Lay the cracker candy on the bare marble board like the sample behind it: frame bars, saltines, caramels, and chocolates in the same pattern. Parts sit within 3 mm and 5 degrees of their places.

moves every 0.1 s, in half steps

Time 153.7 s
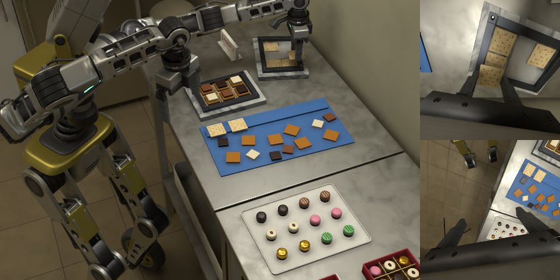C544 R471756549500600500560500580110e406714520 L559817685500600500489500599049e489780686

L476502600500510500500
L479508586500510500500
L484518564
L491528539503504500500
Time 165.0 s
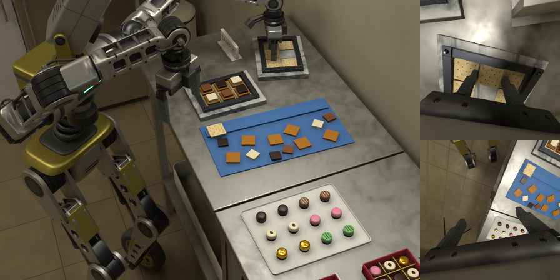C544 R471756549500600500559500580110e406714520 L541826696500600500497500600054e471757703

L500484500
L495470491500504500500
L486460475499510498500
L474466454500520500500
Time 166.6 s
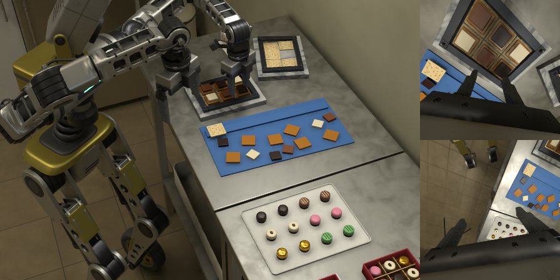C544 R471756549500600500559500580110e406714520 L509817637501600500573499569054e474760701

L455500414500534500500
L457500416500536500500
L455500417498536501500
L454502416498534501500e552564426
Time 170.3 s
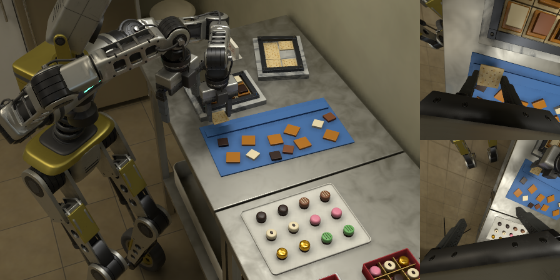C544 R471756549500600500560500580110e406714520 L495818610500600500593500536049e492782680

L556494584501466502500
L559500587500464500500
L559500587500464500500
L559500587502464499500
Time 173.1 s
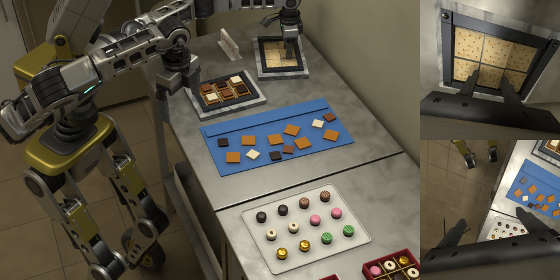C544 R471756549500600500559500580110e406714520 L554826696500600500497500600049e482772695

L500500500500500500505
hold
hold
L500494500
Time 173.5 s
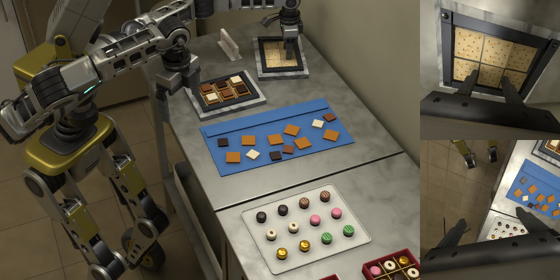C544 R471756549500600500559500580110e406714520 L554826696500600500497500600054e482772695

L500482500
L490472506
L471470522
L456476538
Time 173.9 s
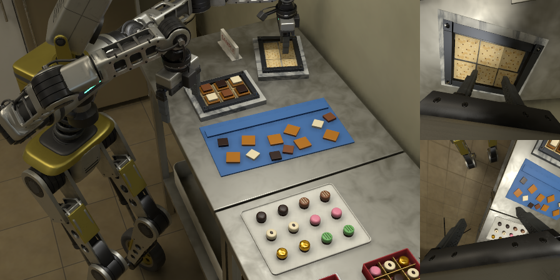C544 R471756549500600500559500580110e406714520 L550820700500600500497500600054e479768698

L445488547
L443500547
L450508540e456456522
L467512526e472480514
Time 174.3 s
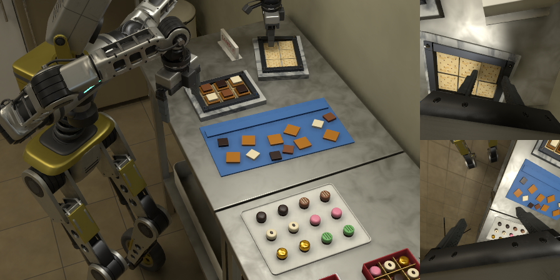C544 R471756549500600500559500580110e406714520 L540820708500600500497500600054e468755704

L485514510
L497514503
L500512500
L500508500
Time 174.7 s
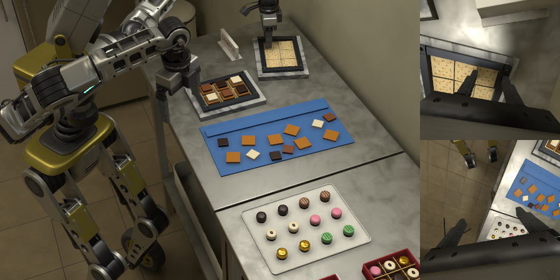C544 R471756549500600500560500580110e406714520 L538822710500600500497500600054e467754705

L503506500
hold
L506508500
L507508502
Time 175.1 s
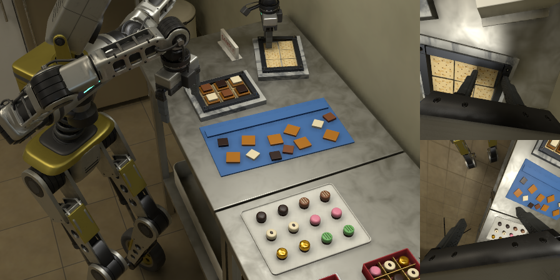C544 R471756549500600500559500580110e406714520 L538823710500600500497500600054e468755705

L506512500
L501506502
L497504500
hold
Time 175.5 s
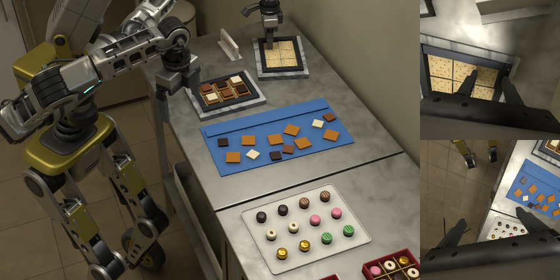C544 R471756549500600500560500580110e406714520 L539824710500600500497500600054e468755705

hold
L497494500500500500496
L499480496
L507468478499502498500
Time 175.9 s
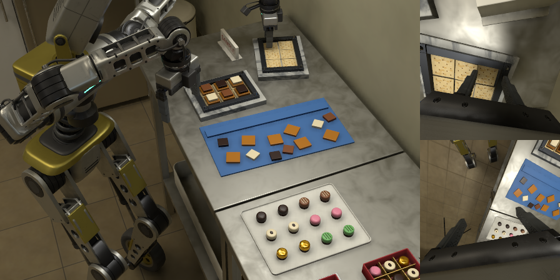C544 R471756549500600500559500580110e406714520 L538822710500600500497500600054e467754705

L518468453499504498500
L528480428499508496500
L532492412500510494500
L534498405499512493500
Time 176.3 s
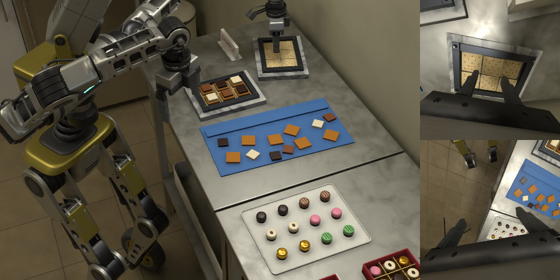C544 R471756549500600500560500580110e406714520 L545817692504600500504500600050e470757703

L536500403499512493500
L536500403499512493500
L536500403499512493500
L534500405498512494500
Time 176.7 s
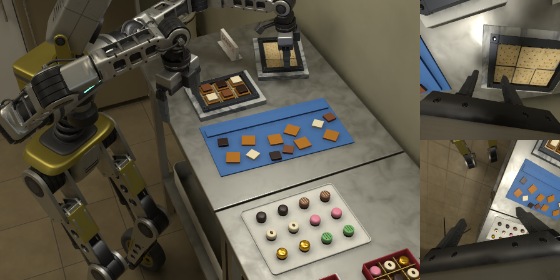C544 R471756549500600500559500580110e406714520 L552817671509600499513500599050e479767698

L536500403498510494500
L536500403499510493500
L536500403500512494500
L534500405499512493500
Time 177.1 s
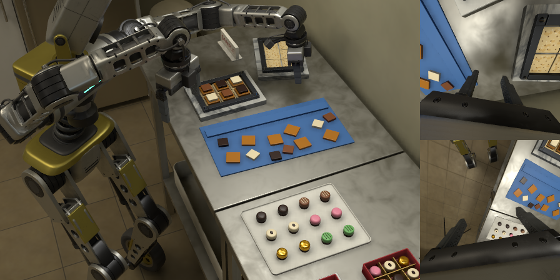C544 R471756549500600500560500580110e406714520 L560817649513599497522500598050e489778685

L536500403499512493500
L534500405498512494500e538512430
L534500402498512494500
L536500403498510494500
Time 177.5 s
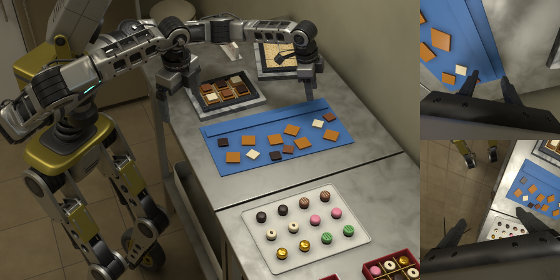C544 R471756549500600500559500580110e406714520 L568817628517598494530500595050e498781669

L536500403496510493500
L534500405498512491500
L534500405499512493500
L532502406498510494500
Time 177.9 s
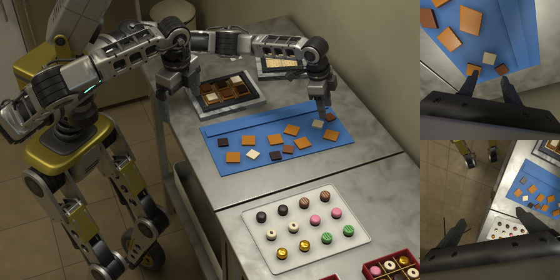C544 R471756549500600500559500580110e406714520 L575817607521597491538500592050e503780650

L531508413498510494500
L523522441
L512534468499504496500
L505528488
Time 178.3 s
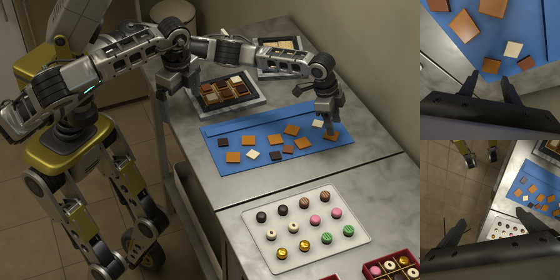C544 R471756549500600500559500580110e406714520 L579822595523597489543500591050e503778635

hold
L500502500
hold
hold
hold
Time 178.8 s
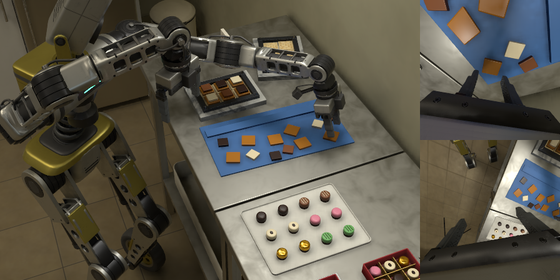C544 R471756549500600500559500580110e406714520 L579823595524597489543500591050e503779635

L500510500
L500520500
L500524500
L500520500
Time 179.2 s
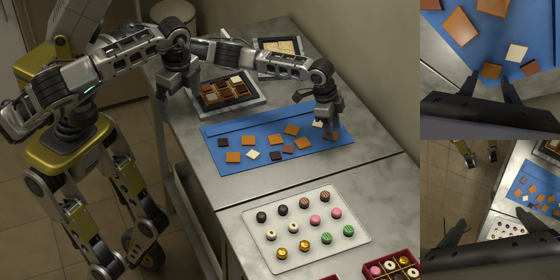C544 R471756549500600500560500580110e406714520 L579827595523597489542500591050e503781635

L500514500
L500508500
hold
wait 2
L500500500500500500496
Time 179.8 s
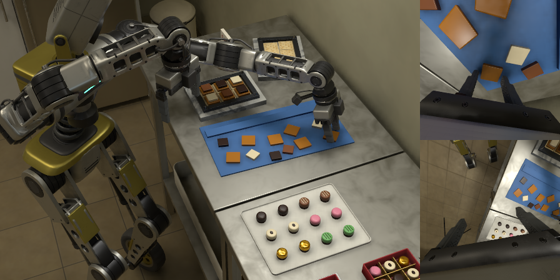C544 R471756549500600500560500580110e406714520 L579829595524597489543500591050e503782635

hold
hold
L500500500500500500496
hold
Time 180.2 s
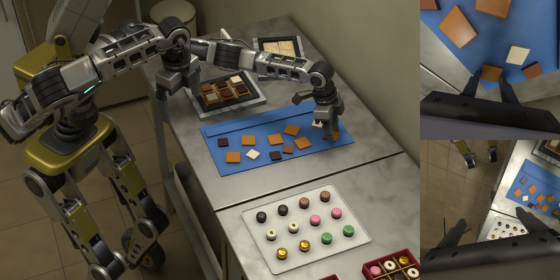C544 R471756549500600500560500580110e406714520 L579829595524597489543500591042e503782635

L500500500500500500496
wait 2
L500494500
L500482500500500500496
L500464506
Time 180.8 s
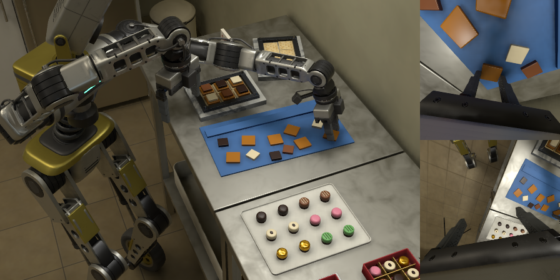C544 R471756549500600500559500580110e406714520 L579827595523597489543500591040e503781635

L498444510
L492444533500496500500
L484462570500490500500e501500578
L477484596501486502500
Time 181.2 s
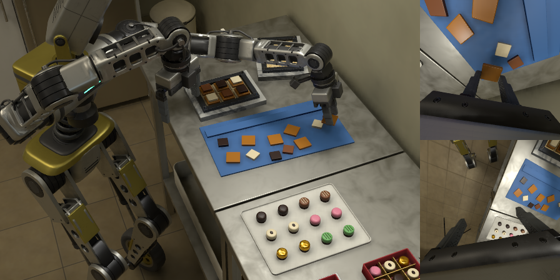C544 R471756548500600500559500580110e406714520 L577816603525596490539500592040e503779645

L475494606500486503500
L475500606498486501500
L475500606500486500500
L474500607500486500500
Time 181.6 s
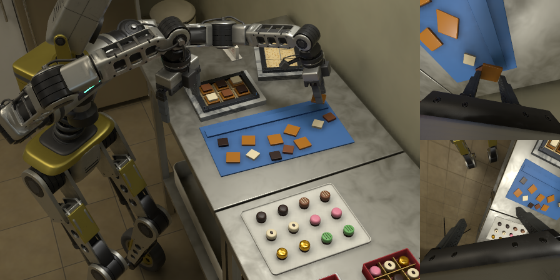C544 R471756549500600500560500580110e406714520 L573816624525596492530500595040e499782667

L474500607500486503500
L475500606500486503500
L475502606500486500500
L475500609500486500500
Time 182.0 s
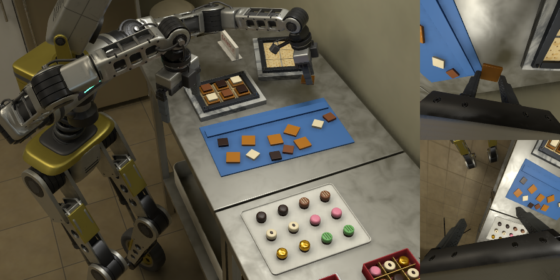C544 R471756549500600500560500580110e406714520 L566816650525597495518500598040e489778685

L475500609500486500500
L474500607500486500500
L475500606500486500500
L475500606500484500500
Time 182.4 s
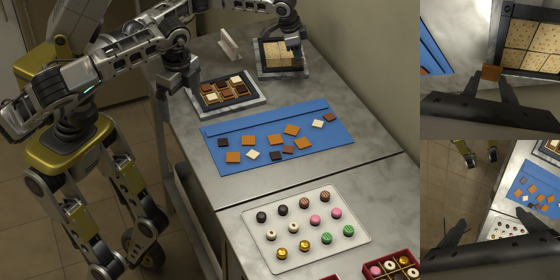C544 R471756549500600500560500580110e406714520 L561816674526597498508500600040e478766698

L475500606501484502500e458446528
L478506593501488502500e466460519
L484520570500492500500e476478512
L490528540500494500500
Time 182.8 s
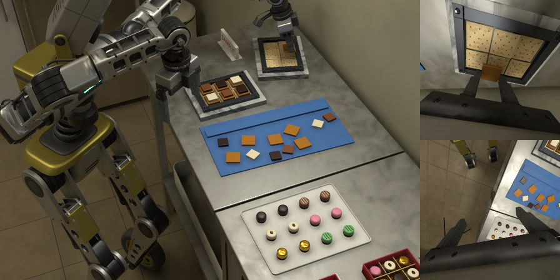C544 R471756549500600500560500580110e406714520 L556817693526597500499500600040e471757703

L496528517
L500524503
L500518500
L500512500
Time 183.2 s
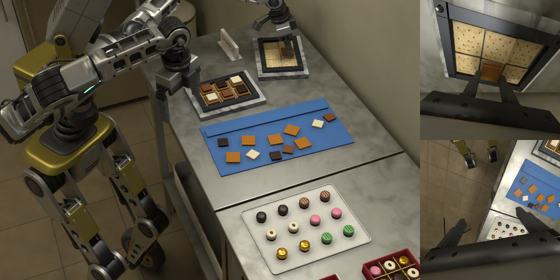C544 R471756549500600500560500580110e406714520 L556823696526597501497500600040e471757703

L499508498
hold
hold
hold
hold
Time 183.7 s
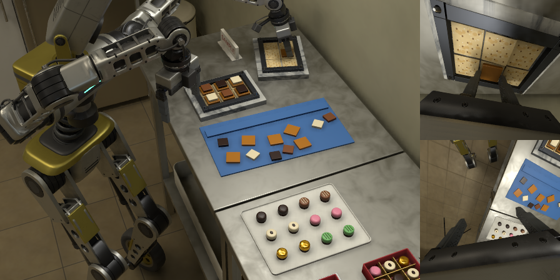C544 R471756549500600500559500580110e406714520 L555824696526597501497500600040e471757703

L502500499500500500510
L502500499500500500509
L500500500
hold
L500494500
